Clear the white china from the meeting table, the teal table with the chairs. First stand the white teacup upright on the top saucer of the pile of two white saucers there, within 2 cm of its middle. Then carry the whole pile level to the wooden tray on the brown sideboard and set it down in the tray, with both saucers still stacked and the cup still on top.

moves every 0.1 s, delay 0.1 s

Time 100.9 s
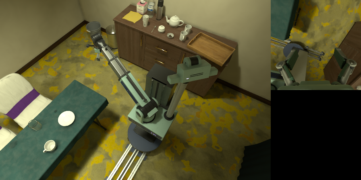C557 R417772521491599510510491599096e436726498

hold
R497502494
R493504486501498501500
R487509471502497503500
R481513457503495504500
R476516445503494505500
R472518437503493506500
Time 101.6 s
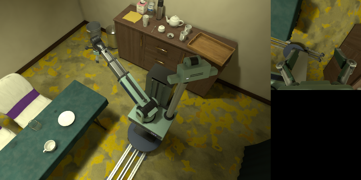C557 R413775512488599512507489599096e434730487

R470519434503493507500
R470520432503493507500
R469520432503493507500
R469519432502492507500
R469519432501492508500
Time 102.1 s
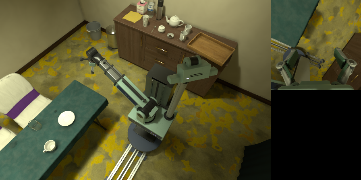C557 R401782487479597515499485599096e431738462

R470519432501492508500
R470520432500492508500
R470520432500492508500
R469520432499492508500
R469519431499492508500
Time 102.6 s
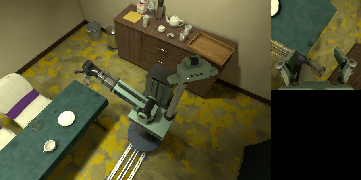C557 R389790460468594513490483598096e428746440

R469519431499492509500
R470519431498492509500
R470519431498492509500
R470519431497492508500
R469519431496491508500
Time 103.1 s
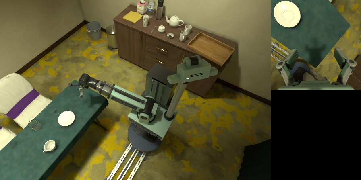C557 R378797434457590508482482597096e425755421

R469519431496491508500
R470520432496491508500
R470520432495492507500
R470520431495492507500
R469519431494491507500
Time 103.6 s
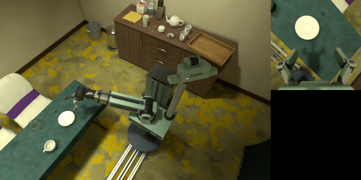C557 R366805407448585499473485595096e419763404

R469519431494491507500
R469519431493491507500
R469519431493491506500
R469520431493491506500
R468521432493491506500
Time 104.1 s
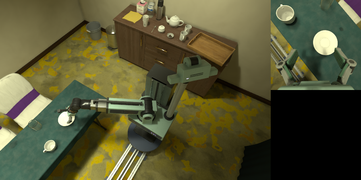C557 R354812381442580486463489592096e411771388

R468522433492490506500
R467523434492490505500
R466524434491490504500
R465527439492491504500
R463531447493492503500
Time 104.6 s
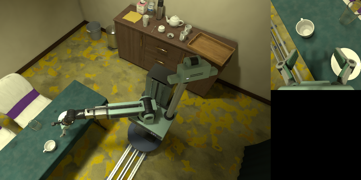C557 R342821355439574471452495588096e400781374

R467531459494494503500
R472528472495495502500
R481520484
R489512492
hold
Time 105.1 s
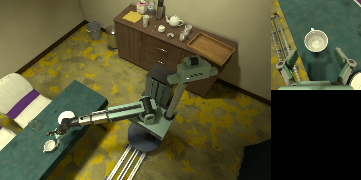C557 R331831341440570462446500584096e390791368

hold
hold
R499501501
R497507500
R492513498
R485522493
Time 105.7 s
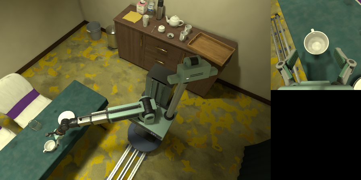C557 R330832341440570461446500584096e389792368

R479528488
R477528486
R478526487
R483520490
R487515492
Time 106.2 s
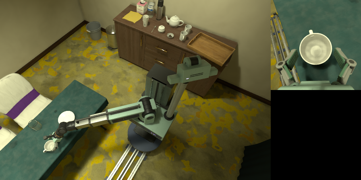C557 R324842337440570461446500584096e382800364

hold
R496505497
hold
hold
hold
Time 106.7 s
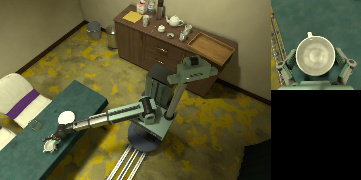C557 R320846335440570461446500584096e379803362

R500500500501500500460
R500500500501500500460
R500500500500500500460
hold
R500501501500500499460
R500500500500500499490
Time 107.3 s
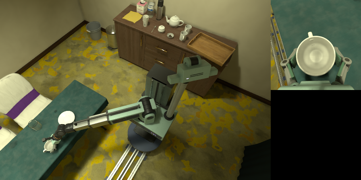C557 R320846335440570461446500584086e379803362

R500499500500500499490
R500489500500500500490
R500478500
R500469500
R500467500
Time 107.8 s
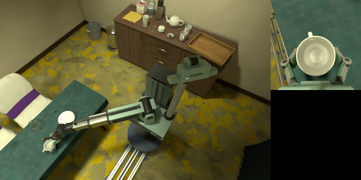C557 R320841335440570461446500584087e379799362

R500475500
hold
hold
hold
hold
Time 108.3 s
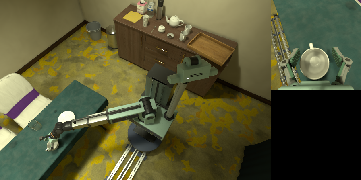C557 R320835335440570461446500584087e379794362

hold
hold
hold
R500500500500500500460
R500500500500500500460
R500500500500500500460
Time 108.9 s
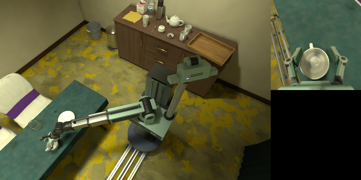C557 R320835335440570461446500584065e379794362

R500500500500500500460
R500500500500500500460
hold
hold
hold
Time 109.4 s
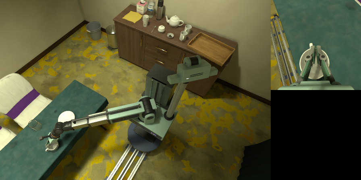C557 R320835335440570461446500584000e379794362

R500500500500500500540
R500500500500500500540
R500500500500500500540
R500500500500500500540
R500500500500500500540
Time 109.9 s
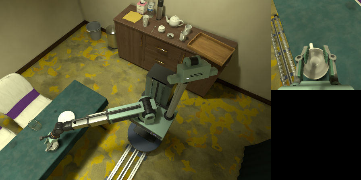C557 R320835335440570461446500584052e379794362

R500500500500500500540
R500500500500500500520
hold
R501501500
R508503502
